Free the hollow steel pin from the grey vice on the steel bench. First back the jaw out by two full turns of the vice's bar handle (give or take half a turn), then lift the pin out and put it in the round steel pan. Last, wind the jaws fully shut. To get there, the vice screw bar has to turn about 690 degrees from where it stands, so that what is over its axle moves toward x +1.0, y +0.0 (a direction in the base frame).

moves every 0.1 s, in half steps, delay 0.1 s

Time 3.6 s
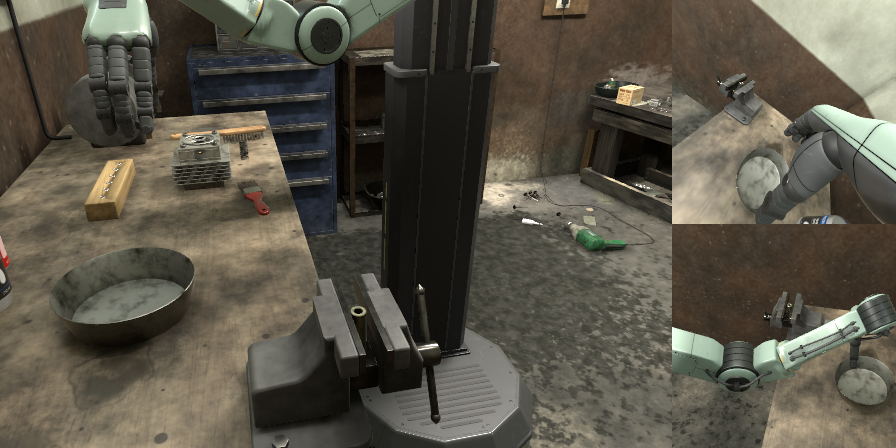C527 R429549428500600500520500402115t519487648i527625649m505626650r484626645e487532488

hold
Rm500498500
Ri497500500m500477498r500488501
Ri495500500m501448482r500451492
Ri493500499m502435455r502430465
Rm502453450r503440438
Rm502480464r504472444
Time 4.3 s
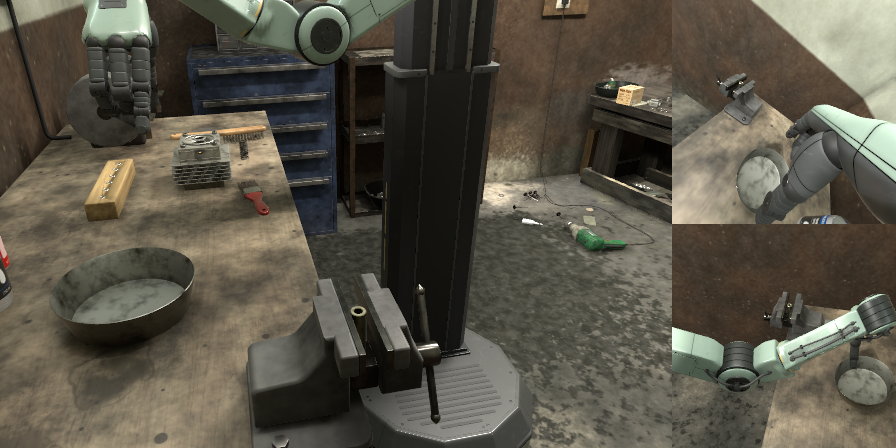C527 R429549428500600500520500402083t519487647i521622650m507557609r485554611e487532488

hold
Rm500498492
Rm500499494
R517506497499500504500
R540516492500502512500
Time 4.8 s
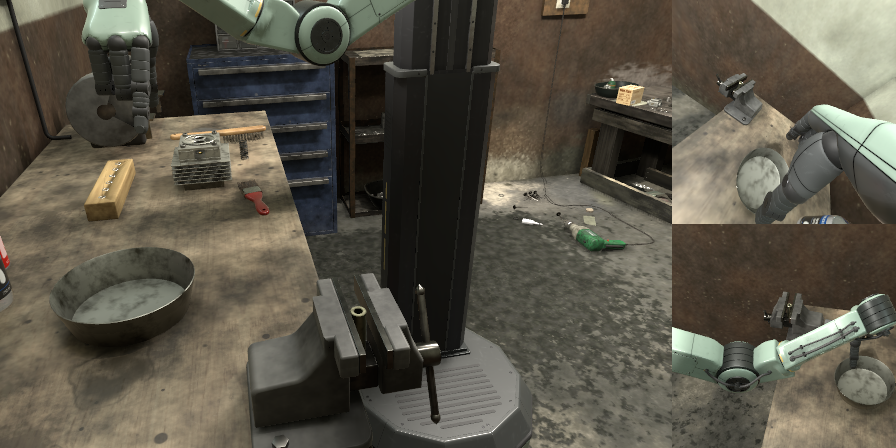C527 R429549428500600500520500402080t520487647i520621650m508552591r487549580e487532488

R560526490499504518500
R571530487499504520500
R575534488499504520500
R579536487500504522500
R585540486500504524500
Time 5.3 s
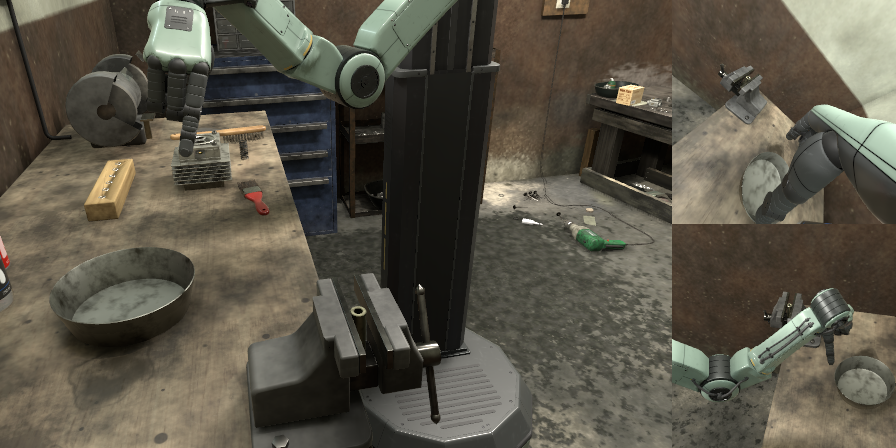C527 R448558424479598499516502401080t520487647i520621650m508552590r487549580e506556487

R592544483500504526500
R598546482500506526500
R600546482500506526500
R598546482499504528500
R596546481499504528500
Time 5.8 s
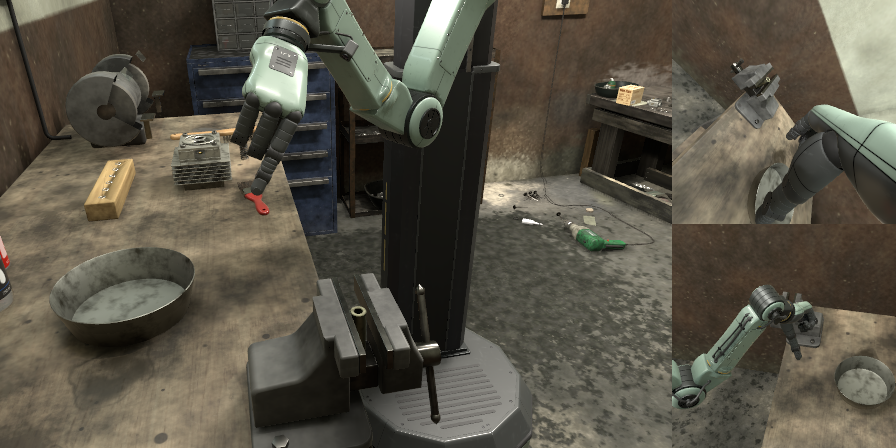C527 R471568420457590500510505401080t520487647i520621650m508552590r487549580e530572490

R598548484497506528500
R598548484497506528500
R594544483499504528500
R590542484499504528500
R585542486498504526500
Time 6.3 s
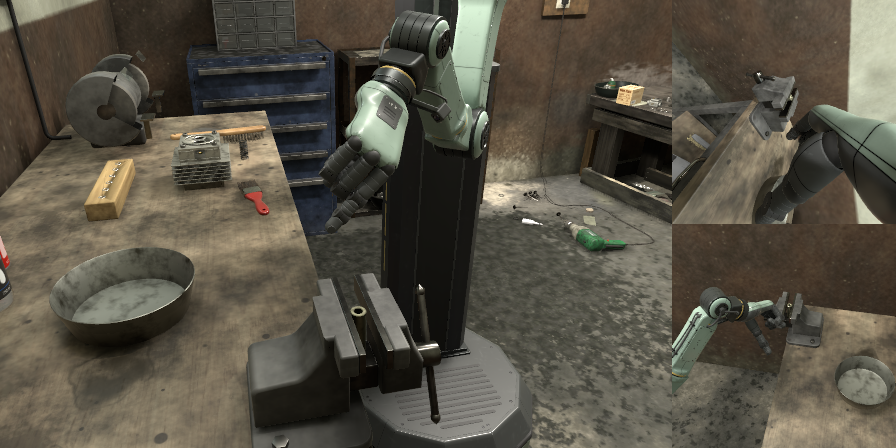C527 R499581415432573502503505400080t520487647i520621650m508552590r487549580e561584507

R583544485498502526500
R583542485498502526500
R584542483498504526500
R582546479500506526500
R575546474499506528500
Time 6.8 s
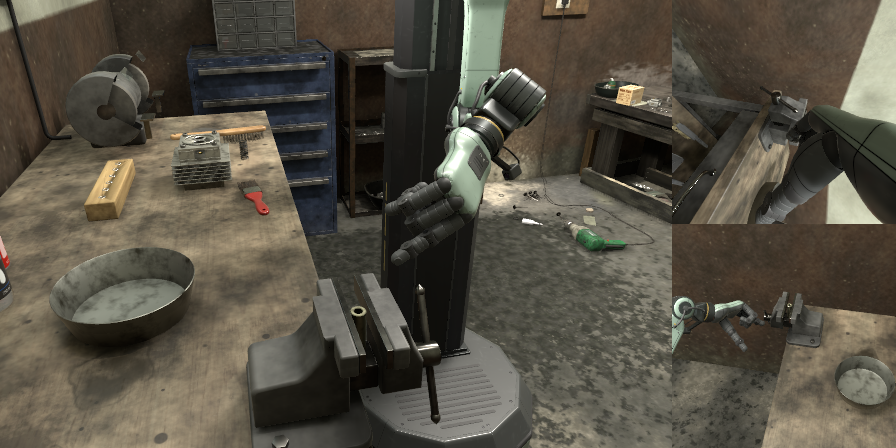C527 R519591411418556504498504400080t520487647i520621650m508552590r487549580e568586518

R554540468499506532500
R532532465498506534500
R520526465499504530500
R513522470498504526500
R507510483498502514500
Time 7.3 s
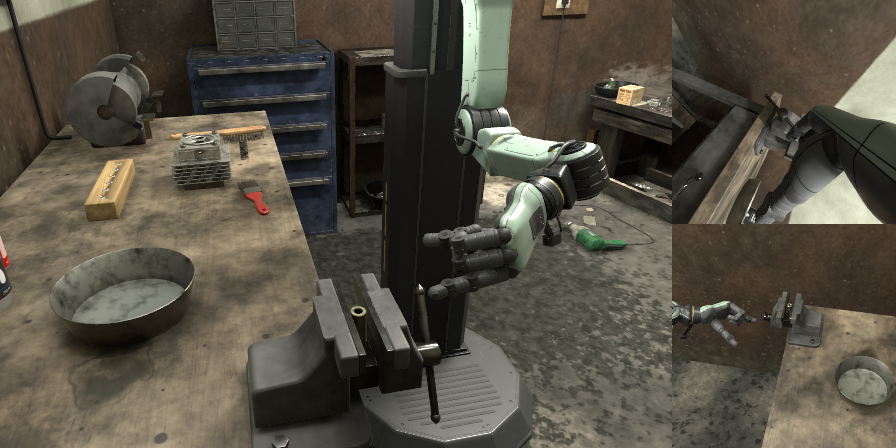C527 R530599402405530509491501400080t520487647i520621650m508552590r487549580e571585513

R503502494
hold
hold
hold
R496502499
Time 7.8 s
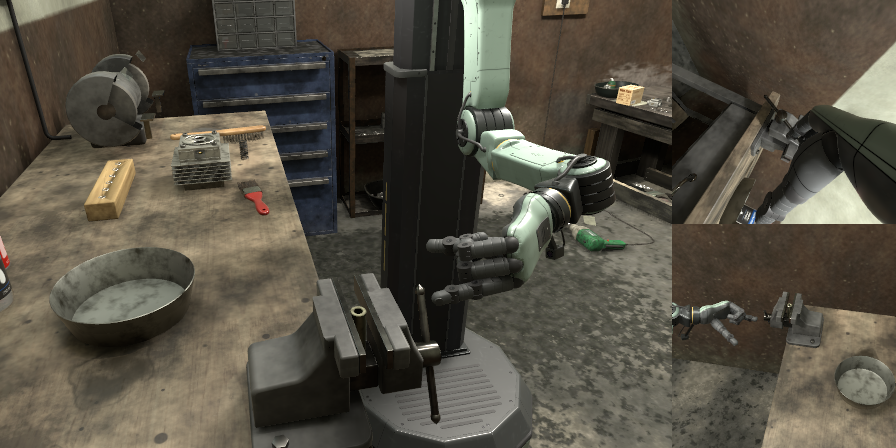C527 R531600401404526509491500400080t520487647i520621650m508552590r487549580e571585510

R483502491
R470502485
R462500486
R464494486
R482480473
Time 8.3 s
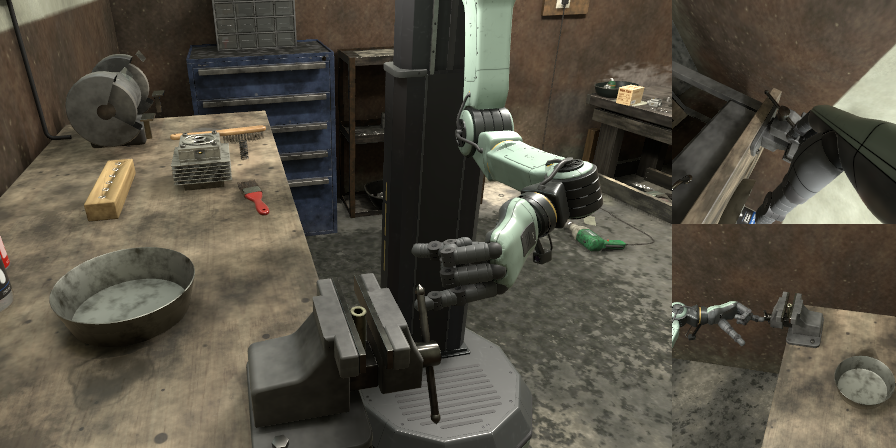C527 R523600398404526509490500400080t520487647i520621650m508552590r487549580e570585508

R502468452
R517468420
R526478393500498502500i499511497
R525510399i498517495
R520544416i498520494
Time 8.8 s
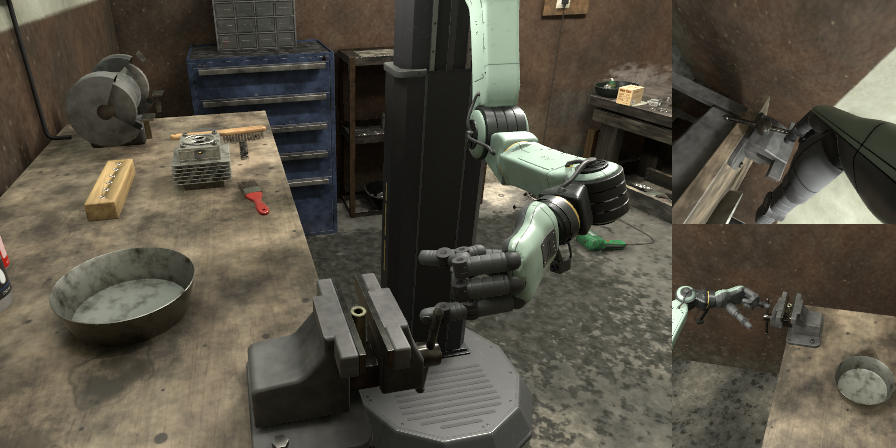C527 R526595378404525510490500401078t520487647i519616651m508552590r487549580e573579487

R516566438i500517494
R509590469i501512496
R504612503i502511496
R494606550
R485582589i505505499
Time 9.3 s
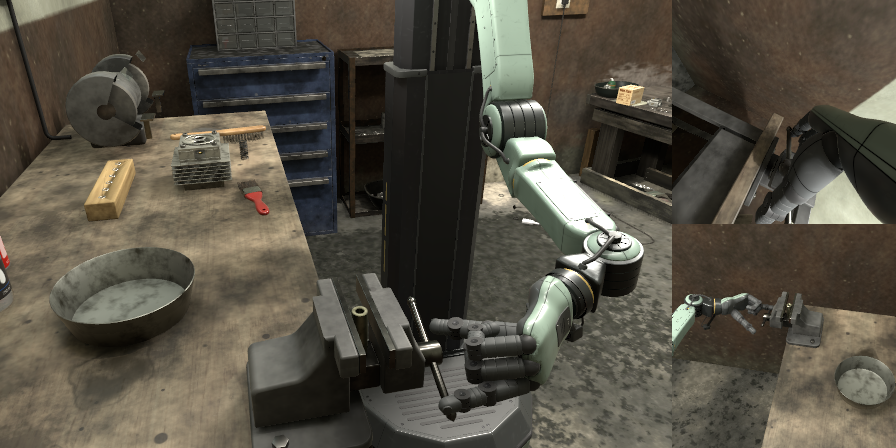C527 R527619374404525509490499400086t520487648i516633645m508552590r487549580e574576481

R482538600i505500501
R482496596502500498500i505494503
R482466586i502490505
R485438568i499486506
R488410551i496485506
